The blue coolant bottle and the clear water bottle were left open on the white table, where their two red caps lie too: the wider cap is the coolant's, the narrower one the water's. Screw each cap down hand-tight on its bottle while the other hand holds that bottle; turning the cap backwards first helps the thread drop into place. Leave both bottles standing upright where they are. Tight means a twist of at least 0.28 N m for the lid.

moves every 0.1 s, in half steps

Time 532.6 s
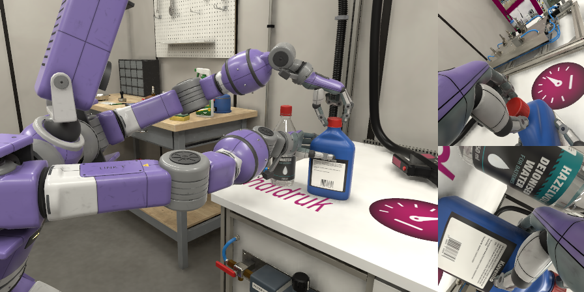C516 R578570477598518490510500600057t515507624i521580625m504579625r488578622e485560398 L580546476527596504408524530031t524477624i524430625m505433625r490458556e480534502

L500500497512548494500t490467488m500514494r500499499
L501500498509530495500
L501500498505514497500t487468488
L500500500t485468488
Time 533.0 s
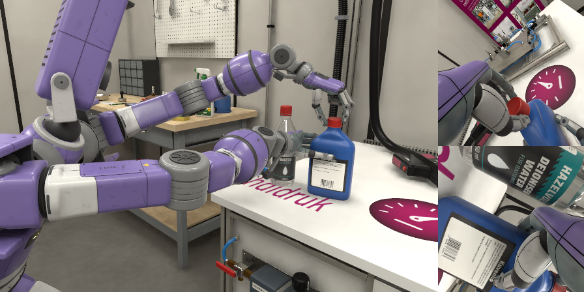C516 R578570477598518490510500599057t516507624i521580625m504579625r487578622e485560398 L581546476529596504415524546030t526476624i523429625m504433625r490457556e481536501

L500500500501504498500
Lt483468488
Lt482468488
L500500500502508497500t481468488m502514493
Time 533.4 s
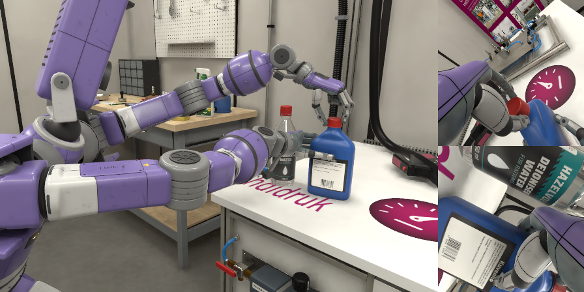C516 R578570477598518490510500599057t516507624i521580625m504579625r487578622e485560398 L581546476529596503415524547031t526476624i523429625m504433625r490457556e481536501

L498500499504516495500
L500500500505518497500
L500500503505518497500
L500498500504514495500
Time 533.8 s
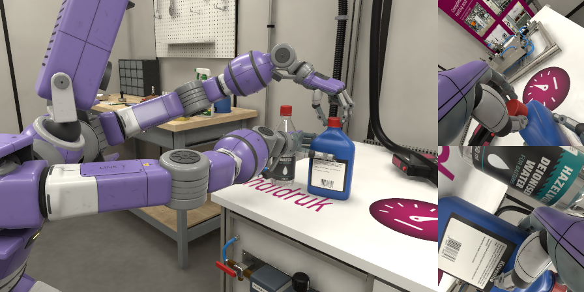C516 R578570478598518490510500599057t515507624i521581625m504579625r487578623e485560399 L580546475530595503420524556030t524476624i524432625m506430626r490457556e482536501

Lt483468488i499513497
hold
hold
Lt487469489i499510497
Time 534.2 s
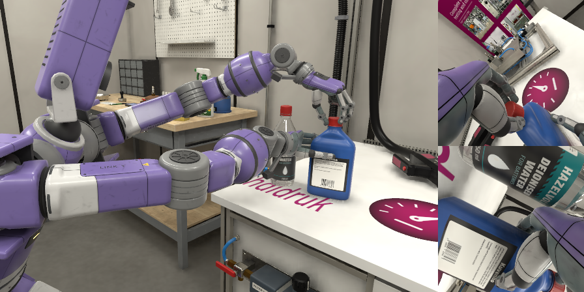C516 R578571478598518491509500600056t513508624i521580625m504580625r487579623e485560399 L580546475531595503421524557028t519475624i524436624m507429626r490457556e482536501

Lt495486496i500502499m500509497
Lt503501500i500496501m500501500
Lt503502500i500496501m499500500
L502500504500502500500t501502500i500496501m500499500
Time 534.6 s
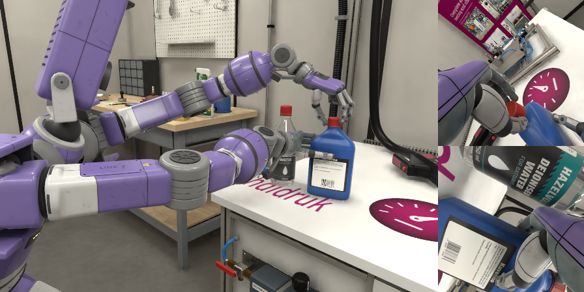C516 R578571478598518491509500600056t513508624i521580625m504579625r487579623e485560398 L580546475532595503422524557033t523478624i524433625m506428626r490457556e482536501

L500500503t499502500i500496500m500498500
Lt498503500i500496500m500497500
Lt495509500i500490500m500492499r500502504
Lt492515500i500486500m500488499r500503506
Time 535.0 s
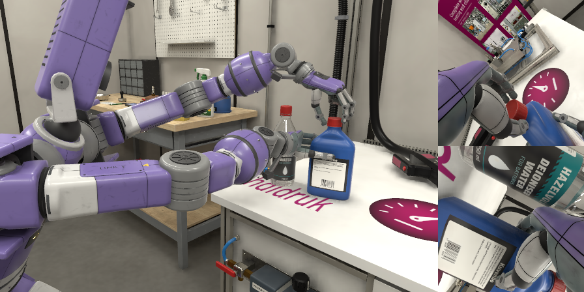C516 R578571478598518491509500600056t514508624i521579625m504579625r488578622e485560398 L580546476531595502422524558045t520484624i524425625m507423626r490458558e482536500

Lt494512500i499487500r500502508
Lt496506500
Lr500500504
hold
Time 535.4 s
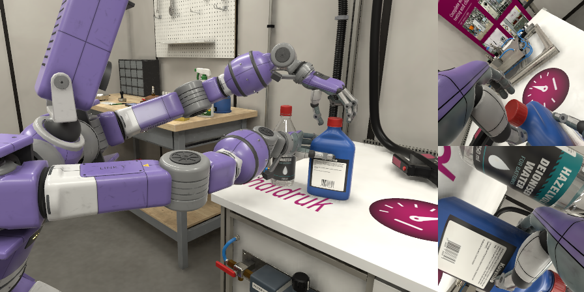C516 R578571478598518491509500600056t514508624i521579625m504579625r488578622e485560398 L580546476531595502422524558063t515493624i523415625m507415625r490460565e482536500

Rt503536493i500486499 Lt500499500
Lr500500501
hold
hold
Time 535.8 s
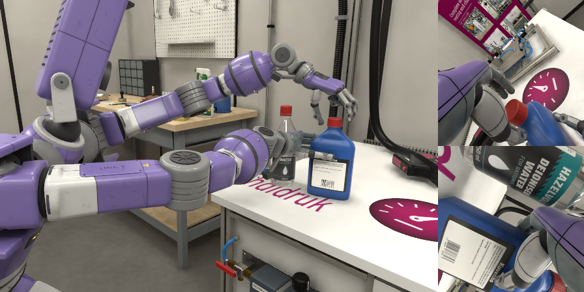C516 R578570478598518491509500600056t515508624i521579626m504579625r488578622e485560397 L580546476531595502422524558062t515492624i523415625m507415625r490460566e482536500

Rt501526496i500490499m500491498r500495499 L499492502497492500500
Rt500508500i500497500m500497500r500499500 L499480502496480502500
Rt500499500i500501500m500501500r500501500 L494460501492468504500
Rt500499500i500502500m500502500r500502500 L488446498490462503500
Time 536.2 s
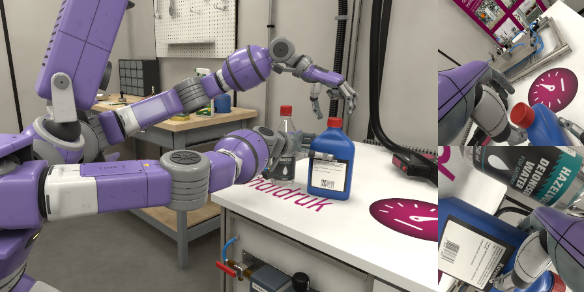C516 R578570478598518491509500600060t515505624i522580626m504579625r488578622e485560397 L580540476529596503413525542062t515492624i523415625m507415625r490460566e481533500

Rt500499500i500503500m500503500r500503500 L473440499490470500500
Rt500499500i500503500m500503500r500503500 L457438499492480497500
Rt500497500i500506500m500507500r500508500 L446438501497490495500e467474538
Rt500493500i500511500m500511500r500513499 L446444498497496495500e467476535
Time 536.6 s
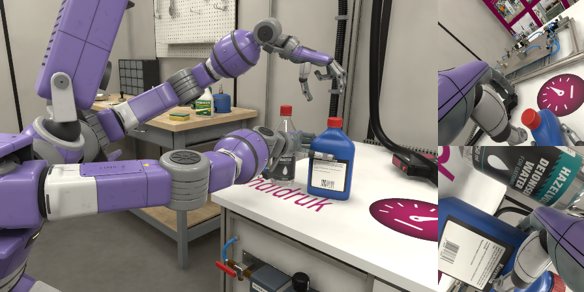C516 R578570478598518492509500600067t515502624i522585626m504585625r488584622e485560398 L570527476532595503409530529062t515492624i523415625m507415625r490460566e476528505

Rt500488499i500515499m500515500r500517499 L457458496498500496500
Rt500487499i499515499m500517500r500514499 L473474499
Rt500490499i499511499m500515500r500512500 L488486498498500499500
L496496499
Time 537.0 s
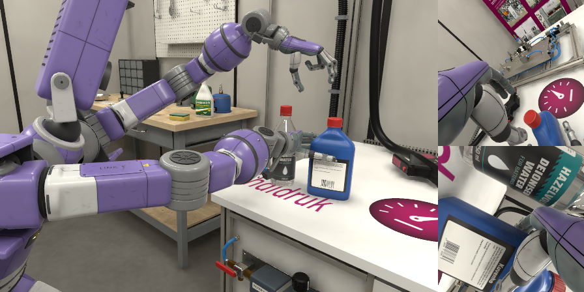C516 R578570478598518492509500600096t515488623i521603625m504605626r487603622e485560398 L565522475534594502410532528062t515492624i523415625m507415625r490460566e472525509

Ri500504499r500506500
hold
hold
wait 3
R500494500500496500500
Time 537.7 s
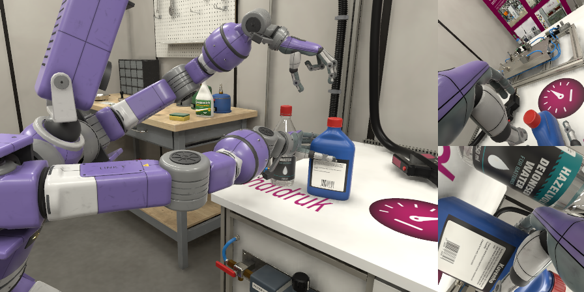C516 R578570478598518492508500600096t515487623i521606624m504607625r487607622e485560398 L565522475533594502409532529062t515492624i523415625m507415625r490460566e472526509

R498488499500490500500
R497480498500482500500
R492474497500474500500
R491470493500470500500
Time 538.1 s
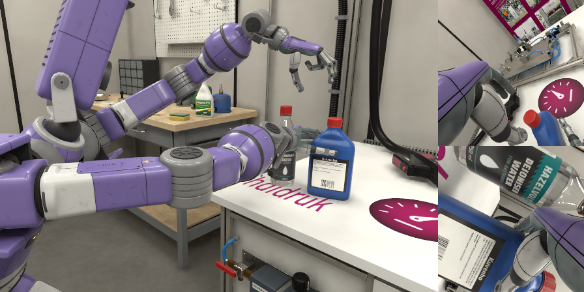C516 R576566478598518507493500600096t515487623i521606624m504607625r487607622e487557392 L565522475533594502410532529062t515492624i523415625m507415625r490460566e472526509

R487472490500472500500
R483476486500474500500
R478480483500476500500
R473488476500482500500
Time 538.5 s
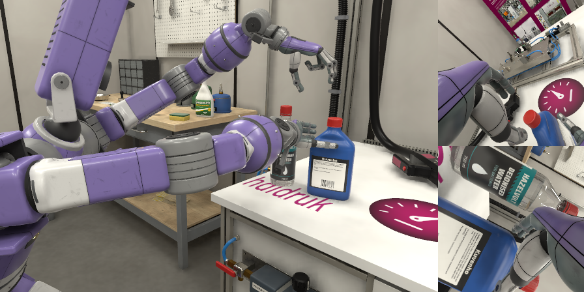C516 R572561475595517524475500597096t515487623i521606624m504607625r487607622e489547383 L565522475533594502410532529062t515492624i523415625m507415625r490460566e472526509

R468496472499486502500
R462502470
R458504466500496503500
R456504465502500501500
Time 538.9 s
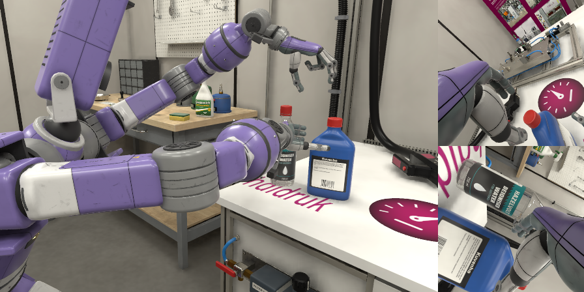C516 R564561469594518529470500595096t515487623i521606624m504607625r487607622e489548369 L565522475533594502410532529062t515492624i523415625m507415625r490460566e472526509

R459502465500504500500
R468500472
R480498484500502500500
R491498493
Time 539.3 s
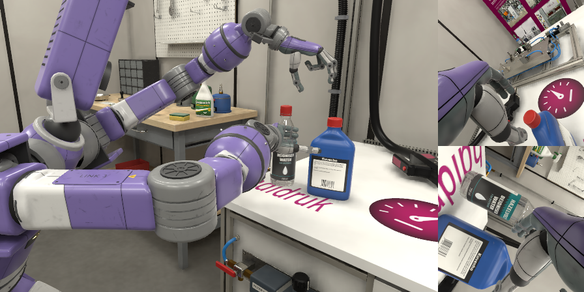C516 R557561464594518527472500596096t515487623i521606624m504607625r487607622e489553360 L565522475533594502410532529062t515492624i523415625m507415625r490460566e472526509

R497500498500502500500
hold
hold
hold
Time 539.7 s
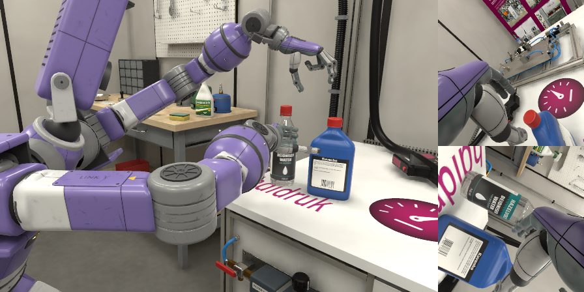C516 R557561464595518527473500596096t515487623i521606624m504607625r487607622e489554360 L565522475533594502410532529062t515492624i523415625m507415625r490460566e472526509

hold
hold
hold
hold
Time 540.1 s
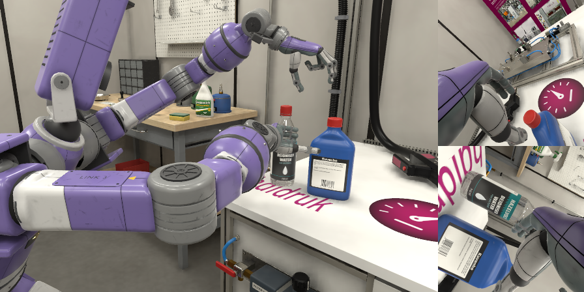C516 R557561464595518527473500596096t515487623i521606624m504607625r487607622e489554360 L565522475533594502410532529062t515492624i523415625m507415625r490460566e472526509

hold
hold
hold
hold
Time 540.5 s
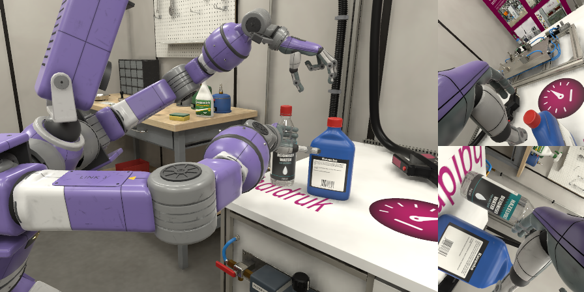C516 R557561464595518527473500596096t515487623i521606624m504607625r487607622e489554360 L565522475533594502410532529062t515492624i523415625m507415625r490460566e472526509

done
